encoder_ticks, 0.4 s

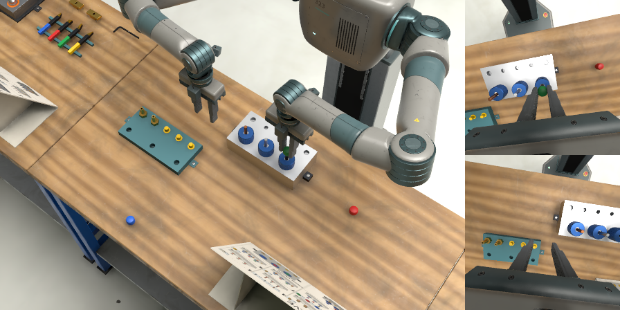R joints 86 43 -77 123 -87 100 -100, 502 -189 162, 0 0 -100, 0 100 0, 48. L joints 103 27 -100 126 -83 80 -84, 451 70 144, 0 0 -100, 3 100 0, 24. Torso joints 742. Base. Camera 1227 569 1701, -37 -34 -86, -62 78 -4
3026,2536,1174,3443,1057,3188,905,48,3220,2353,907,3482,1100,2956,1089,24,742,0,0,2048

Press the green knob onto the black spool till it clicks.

3026,2536,1173,3440,1057,3188,903,48,3208,2351,900,3481,1084,2952,1090,1,741,0,0,2048
